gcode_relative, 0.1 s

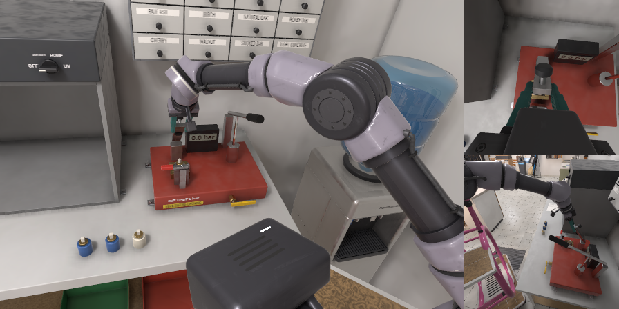R 420 703 242, 34 35 -87, 71 -71 0, 30. Camera -232 205 746, 73 35 -58, 50 -86 11

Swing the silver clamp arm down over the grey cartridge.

G91 G1 X-4.1 Y-3.5 Z-10.8 A-1.8 B1.8 C0.1 S28.0
